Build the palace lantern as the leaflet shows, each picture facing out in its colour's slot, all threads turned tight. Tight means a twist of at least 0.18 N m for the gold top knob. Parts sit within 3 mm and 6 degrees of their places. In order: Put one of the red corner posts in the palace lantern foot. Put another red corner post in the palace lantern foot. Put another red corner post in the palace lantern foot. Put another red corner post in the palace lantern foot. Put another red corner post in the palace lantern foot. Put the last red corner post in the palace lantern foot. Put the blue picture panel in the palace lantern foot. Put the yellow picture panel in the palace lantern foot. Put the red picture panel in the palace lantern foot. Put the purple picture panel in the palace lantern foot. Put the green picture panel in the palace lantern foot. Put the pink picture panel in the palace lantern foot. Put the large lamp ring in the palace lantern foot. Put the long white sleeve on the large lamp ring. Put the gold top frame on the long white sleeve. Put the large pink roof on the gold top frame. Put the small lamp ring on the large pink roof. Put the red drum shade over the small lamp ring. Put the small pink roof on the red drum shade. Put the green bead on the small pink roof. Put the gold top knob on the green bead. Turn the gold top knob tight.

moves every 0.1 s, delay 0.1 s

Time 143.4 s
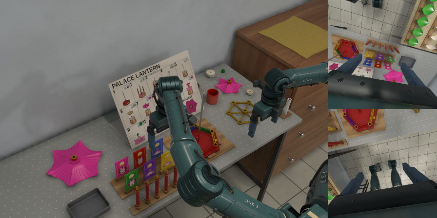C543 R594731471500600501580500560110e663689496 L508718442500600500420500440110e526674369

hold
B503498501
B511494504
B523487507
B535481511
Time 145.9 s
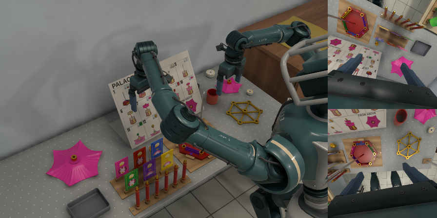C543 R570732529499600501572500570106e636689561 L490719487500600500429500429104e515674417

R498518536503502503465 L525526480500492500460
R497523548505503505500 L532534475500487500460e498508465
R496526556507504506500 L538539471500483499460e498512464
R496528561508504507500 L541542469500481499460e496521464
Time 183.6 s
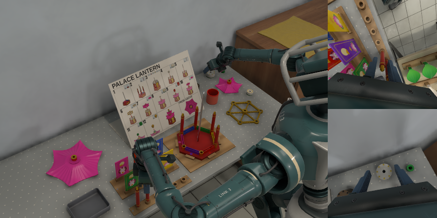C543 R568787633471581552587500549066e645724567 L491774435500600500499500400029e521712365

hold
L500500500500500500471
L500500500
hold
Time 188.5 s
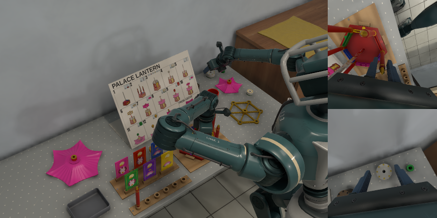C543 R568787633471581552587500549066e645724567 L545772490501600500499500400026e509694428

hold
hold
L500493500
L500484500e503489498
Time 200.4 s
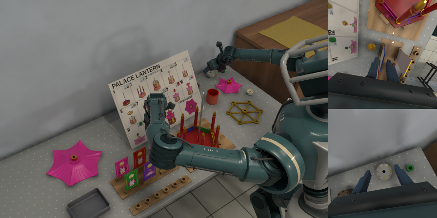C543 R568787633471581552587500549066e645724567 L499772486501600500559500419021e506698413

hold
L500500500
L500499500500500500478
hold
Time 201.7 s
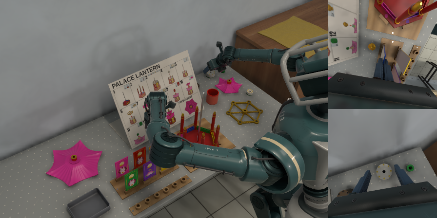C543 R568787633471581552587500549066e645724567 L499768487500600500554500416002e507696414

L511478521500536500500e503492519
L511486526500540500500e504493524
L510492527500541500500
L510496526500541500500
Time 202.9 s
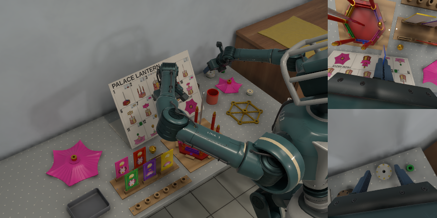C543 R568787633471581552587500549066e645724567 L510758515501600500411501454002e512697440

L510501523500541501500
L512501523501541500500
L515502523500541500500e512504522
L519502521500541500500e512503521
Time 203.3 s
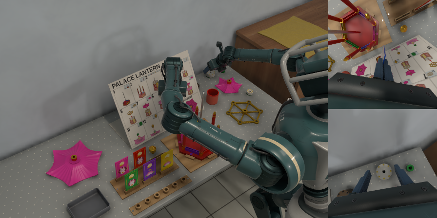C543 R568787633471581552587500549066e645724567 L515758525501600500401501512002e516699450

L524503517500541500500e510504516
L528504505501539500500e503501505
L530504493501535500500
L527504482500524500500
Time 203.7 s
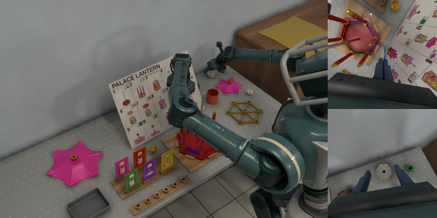C543 R568787633471581551587500549066e645724567 L525760531500600500424500565002e520700456

L521505478500512500500
L512508484500505500500
L505509493
L501509498
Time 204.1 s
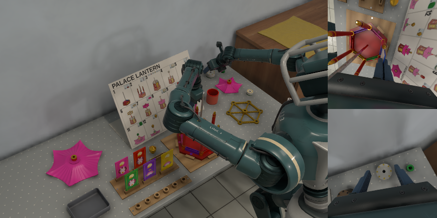C543 R567787633471581552587500549066e645724567 L533762524500600501442499581002e516700451

L500506499
hold
L500501500
hold
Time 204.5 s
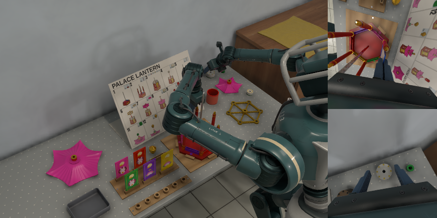C543 R568787633471581552587500549066e645724567 L534765523500600500442500581002e516701450

hold
L499504500
L499508500
L499511500
L500511500
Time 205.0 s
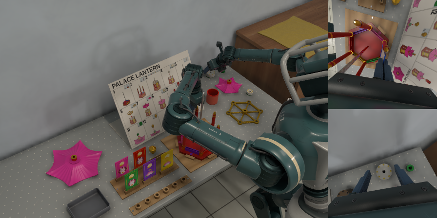C543 R568787633471581552587500549066e645724567 L534766523500600500442500581002e516702450

L500511500
L500509500
L500506500
hold
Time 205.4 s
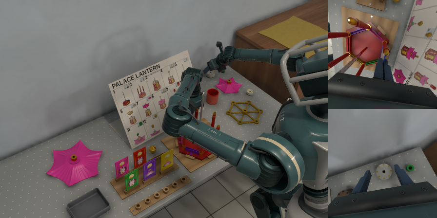C543 R568787633471581552587500549066e645724567 L534771523500600500442500581002e515704451

hold
L500501500500500499518
hold
hold
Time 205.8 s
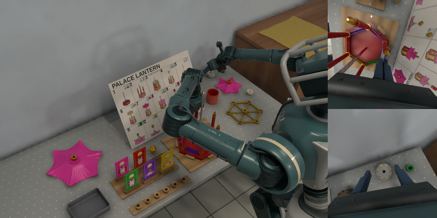C543 R568787633471581552587500549066e645724567 L534771523500600500442500581003e515705451

hold
hold
hold
L500494500e501494501
L500486500e501489499
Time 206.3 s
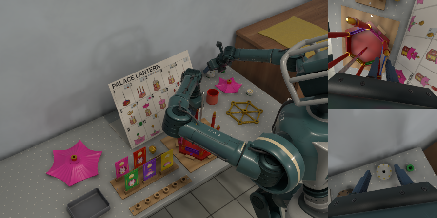C543 R568787633471581552587500549066e645724567 L534771523501600500442500581020e515705451

L500477500500500501503
L497473499
L488474494
L478478486
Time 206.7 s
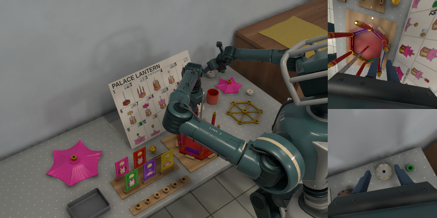C543 R568787633471581552587500549066e645724567 L533763523500600500442500581023e516700450

L471486471
L471491457e483494455
L476496447e483497445
L480499442e486500442
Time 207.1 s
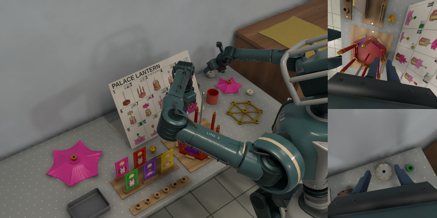C543 R567787633471581551587500549066e645724567 L523756512500600501442500581023e511697438

L482503440e490504441
L484506442e495505443
L485510447
L486512454
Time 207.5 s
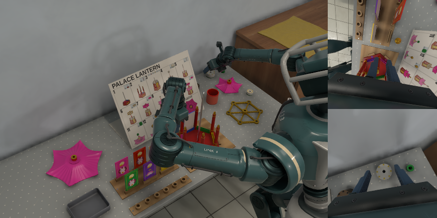C543 R567787633471581552587500549066e645724567 L515757488500600501442499581023e506698413

L489514467
L492514479
L496512490
L499511496
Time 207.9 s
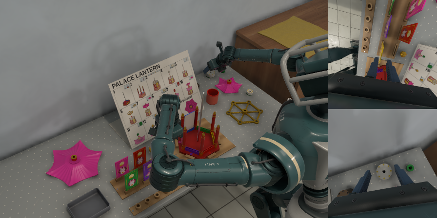C543 R568787633471581552587500549066e645724567 L510762473500600501442499581023e507703398

L500508499
L500505500
L500502501
hold
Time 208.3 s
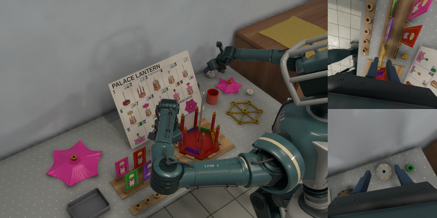C543 R568787633471581552587500549066e645724567 L509766472500600500442500581023e507704397

hold
hold
L499504500
L499509500
L499514500
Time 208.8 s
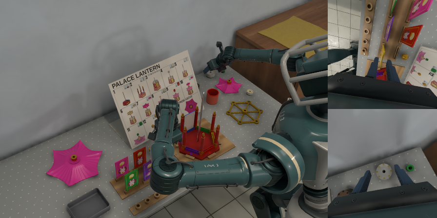C543 R568787633471581552587500549066e645724567 L509766473500600500442500581023e507704397

L500517500
L500515500
L500511500
L500506500
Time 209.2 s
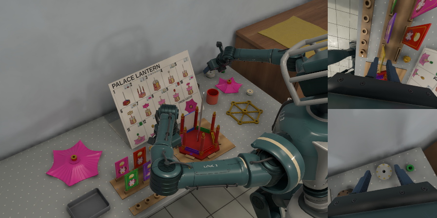C543 R568787633471581552587500549066e645724567 L509772473500600500442500581023e506706398

hold
hold
L500500500500500500477
hold
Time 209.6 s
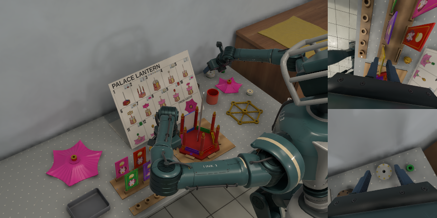C543 R568787633471581552587500549066e645724567 L509774473500600500442500581023e506707398

hold
hold
hold
L499500501500499500500
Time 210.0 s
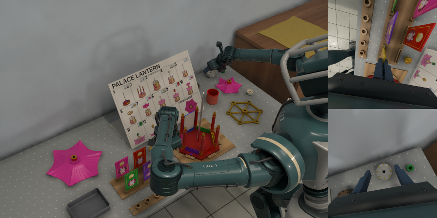C543 R568787633471581552587500549066e645724567 L509774472500600500442500581002e506707398

hold
hold
hold
L499493501
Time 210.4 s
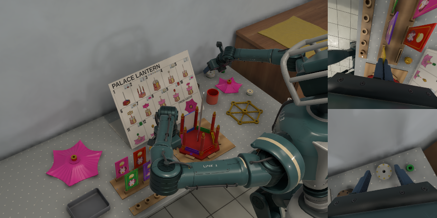C543 R568787633471581552587500549066e645724567 L509774472501600499441501581002e506707398

L500486501e501492498
L504477502
L511473504
L527476506501497500500
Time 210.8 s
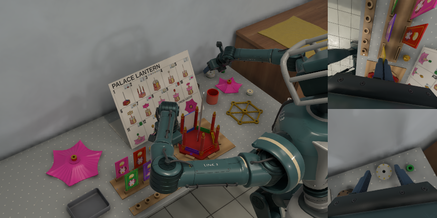C543 R568787633471581552587500549066e645724567 L510767473500600500441500581002e506704398

L543482509500493500500
L555489511499486500500e498488522
L560493512500480500500e499487530
L562497514500475499500e500487537
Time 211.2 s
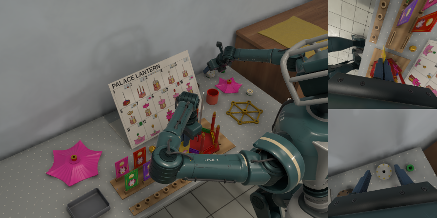C543 R568787633471581552587500549066e645724567 L529761477500600500430500571002e506700403

L562498516500472499500e503486546
L560499522500470499500e507486555
L556499529500470500500e513488563
L549500539500470499500e519489565
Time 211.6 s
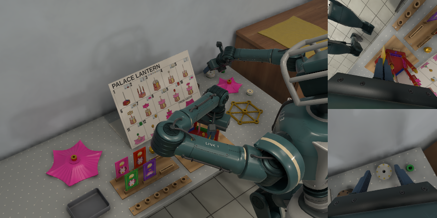C543 R568787633471581552587500549066e645724567 L554760484500600500408500538002e508694422

L540500547500472499500
L526500551501476499500
L514501549501480500500
L497502538501486500500
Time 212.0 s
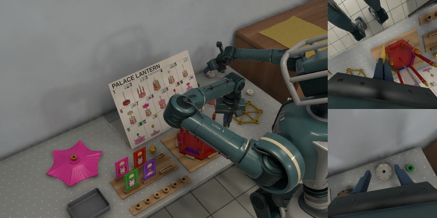C543 R568787633471581552587500549066e645724567 L569760503500600499400500502002e517691448

L485503525501491500500
L476504512501495500500
L475506503
L483508499e494502491
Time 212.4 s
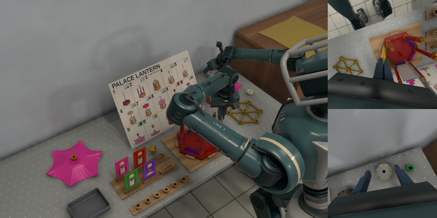C543 R567787633471581552587500549066e645724567 L563761512500600500400500490002e519693453

L492509499
L498507500
L500505500
hold
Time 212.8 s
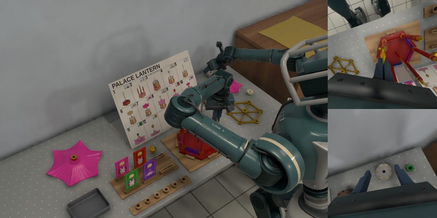C543 R568787633471581552587500549066e645724567 L560764512500600500400500490002e517694451

hold
hold
L501504500500499500500
L501508499
L501511499
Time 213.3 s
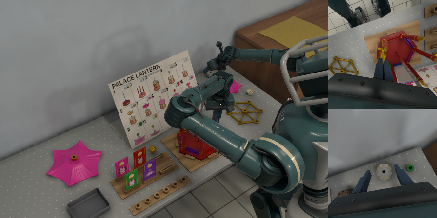C543 R568787633471581552587500549066e645724567 L560765512500600500401500490002e518695451

L500511499
L500510500
L500509500
L500506500
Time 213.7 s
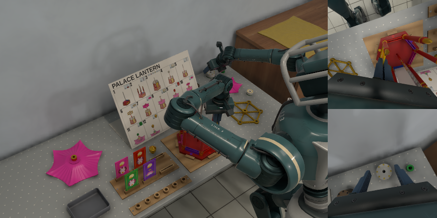C543 R568787633471581552587500549066e645724567 L561770511500600500401500489002e517697452

hold
hold
L500501500500500500518
hold
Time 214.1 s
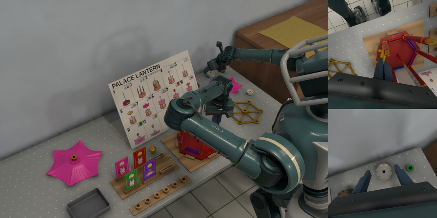C543 R568787633471581552587500549066e645724567 L561771511500600500401500489002e517698452

hold
hold
hold
hold
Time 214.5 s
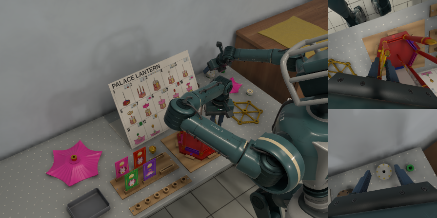C543 R568787633471581552587500549066e645724567 L561771511500600500401500489020e517698452

hold
hold
L500493500
L500484500500500499503
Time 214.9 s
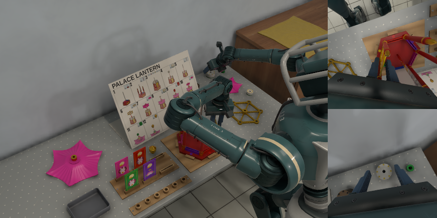C543 R568787633471581552587500549066e645724567 L561771511500600500401500489020e517698452

L501475498500502499500
L501471494500504500500e500483492
L503473480500510500500
L501479464500516500500
